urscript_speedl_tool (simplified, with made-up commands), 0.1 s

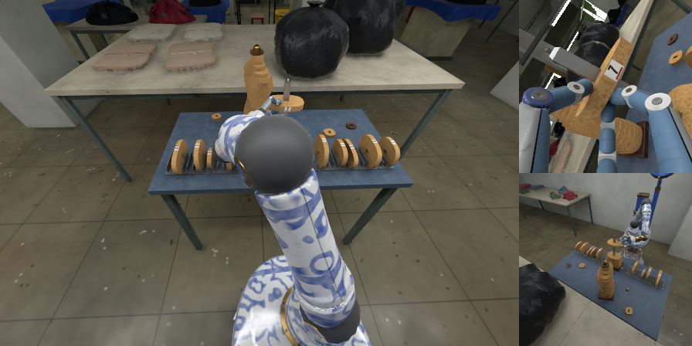R 63 360 604, 62 -3 78, 1 100 3, 16, tips 0 -24 147, 7 9 143, -8 9 143. Base. Head -7 49. Camera 643, 0 75 66, 100 0 0

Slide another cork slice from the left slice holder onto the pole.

speedl(in_tool([0.001, 0.225, 0.001, 0.00, 0.00, 0.00]), a=5)
rq_move(192)
set_thumb([0.000, -0.024, -0.002])
set_index([0.070, 0.024, 0.013])
set_middle([-0.058, 0.023, 0.013])
set_base([0.000, 0.000, 0.00])
set_head([0.00, 0.00])
